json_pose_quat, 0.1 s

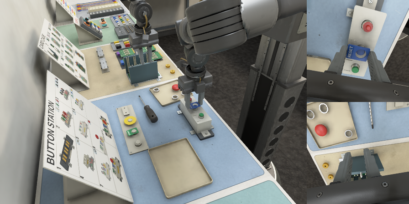R 437 -215 172, 0 -1 -100, 100 -3 0, 24. L 357 48 90, 0 0 -100, -100 10 0, 41. Base. Camera 717 588 617, -27 -73 -62, -91 40 -8
{"right": {"position": [0.437, -0.215, 0.172], "rotation": [0.001, 0.718, 0.696, -0.003], "gripper": 0.024}, "left": {"position": [0.357, 0.048, 0.090], "rotation": [0.000, 0.672, -0.740, -0.001], "gripper": 0.041}, "base": [0.000, 0.000, 0.000]}

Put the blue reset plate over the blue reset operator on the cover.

{"left": {"position": [0.358, 0.048, 0.085], "gripper": 0.036}}
